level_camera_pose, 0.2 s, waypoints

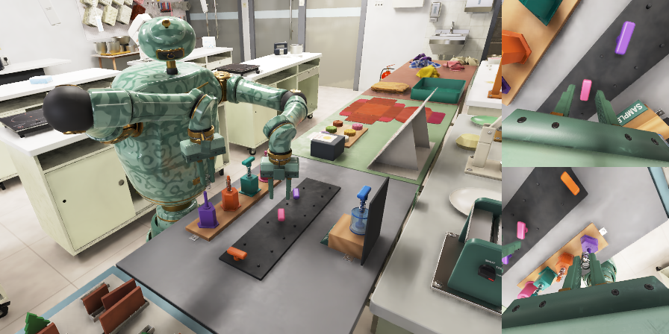R -144 436 784, 1 100 -1, -88 0 -47, 15. L 63 530 833, -1 100 1, 99 1 -12, 39. Base. Camera 616, -2 46 89, 100 5 0
R464609446501600499412500453015 L516632458499600501599501488039 B500500500

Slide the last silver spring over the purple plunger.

R460610450500600500412500453010 L517639453500600500600500493039
